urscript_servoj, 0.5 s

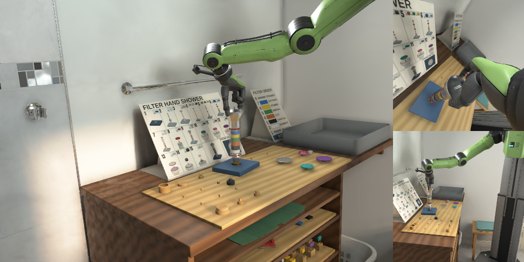R joints 35 39 44 -108 114, 402 -579 229, -5 7 -100, -84 -55 0, 42, tips 16 9 125, 15 86 125, 7 45 63, -10 43 56. Torso joints 929. Base. Camera 877 575 427, -27 -94 -21, -96 29 -6
servoj([0.6097, 0.6728, 0.7600, -1.8791, 1.9974])
rq_move(144)
set_thumb([0.016, 0.009, 0.125])
set_index([0.015, 0.086, 0.125])
set_middle([0.007, 0.045, 0.063])
set_ring([-0.010, 0.043, 0.056])
set_torso([0.929])
set_base([0.000, 0.000, 0.0000])

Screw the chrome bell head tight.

servoj([0.4723, 0.6912, 0.9715, -1.8365, 1.7262])
rq_move(123)
set_thumb([0.016, 0.002, 0.125])
set_index([0.016, 0.092, 0.125])
set_middle([0.007, 0.045, 0.064])
set_base([0.000, 0.000, -0.0003])
